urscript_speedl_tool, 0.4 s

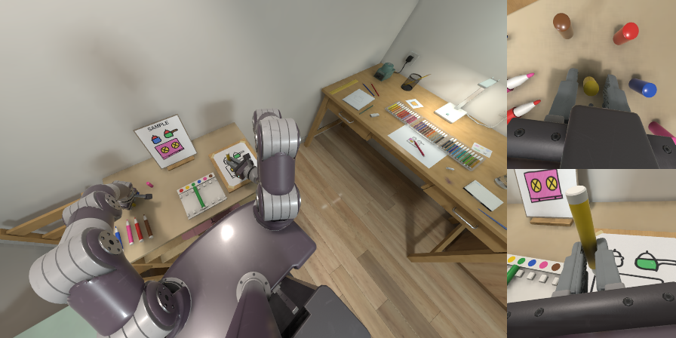R -116 734 449, -75 29 60, 63 0 78, 16. L -617 826 258, -43 90 3, 7 0 100, 34. Base. Camera 859, 0 88 48, 100 0 0

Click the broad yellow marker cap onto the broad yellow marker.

speedl(in_tool([0.000, 0.000, 0.000, 0.00, 0.00, 0.00]), a=5) # right
rq_move(254) # right
speedl(in_tool([0.000, 0.001, 0.003, 0.01, 0.00, 0.00]), a=5) # left
rq_move(255) # left
set_base([0.000, 0.000, 0.000])
